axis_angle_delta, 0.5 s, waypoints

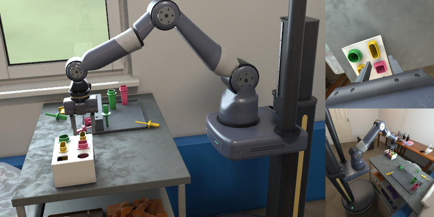R 635 8 135, 0 0 -100, -100 2 0, 52. Base. Camera 588 1259 683, -17 -92 -36, -98 20 -4

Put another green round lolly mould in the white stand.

position: -4.8 -18.9 0.9; rotation: -0.83 0.07 -0.55 3.6
